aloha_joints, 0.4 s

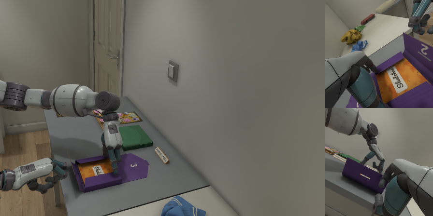R joints 13 26 -31 137 -25 -53 49, 536 -61 52, 55 17 -82, 83 3 56, 10, tips 24 35 133, 26 78 135, 9 54 93. L joints 77 26 -54 83 82 -74 -50, 749 4 44, 0 -2 -100, 0 100 -2, 76, tips 25 10 151, 22 -118 156, 8 -54 93. Torso joints 464. Base. Camera 462 -886 713, 45 80 -40, 89 -45 9
[1.336, 0.458, -0.942, 1.441, 1.436, -1.289, -0.866, 0.63, 0.025, 0.010, 0.151, 0.022, -0.118, 0.156, 0.008, -0.054, 0.093, 0.234, 0.460, -0.545, 2.392, -0.443, -0.924, 0.851, 0.09, 0.024, 0.035, 0.133, 0.026, 0.078, 0.135, 0.009, 0.054, 0.093, 0.464, 0.000, 0.000, 0.000]

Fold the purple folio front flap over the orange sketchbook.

[1.336, 0.458, -0.942, 1.441, 1.436, -1.289, -0.866, 0.64, 0.025, 0.009, 0.151, 0.022, -0.120, 0.155, 0.008, -0.054, 0.092, 0.236, 0.459, -0.546, 2.392, -0.442, -0.928, 0.849, 0.07, 0.024, 0.038, 0.133, 0.026, 0.079, 0.135, 0.009, 0.055, 0.093, 0.464, 0.000, 0.000, 0.000]
